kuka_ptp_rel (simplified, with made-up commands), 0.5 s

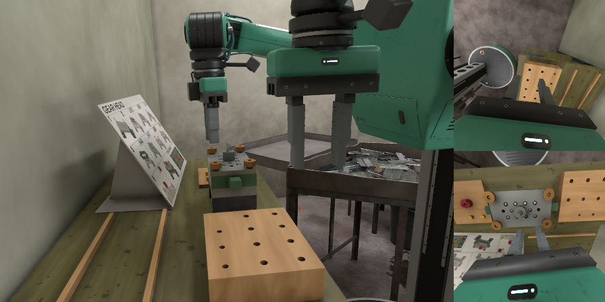R joints 104 16 -100 97 -77 83 74, 544 17 1016, 0 1 -100, -7 100 1, 27. L joints 108 69 -97 124 -79 95 -39, 456 329 1044, -1 0 -100, 100 -7 -1, 39. Torso joints 612. Camera 617 655 1141, -15 -96 -24, -99 17 -4

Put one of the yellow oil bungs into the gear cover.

R: PTP_REL {A1 -2.10, A2 9.00, A3 2.19, A4 6.27, A5 -3.12, A6 2.84, A7 -58.05}
L: PTP_REL {A1 -0.14, A2 0.09, A3 -0.08, A4 0.03, A5 -0.16, A6 -0.15, A7 -0.08}
SET_torso({t1 1.4})
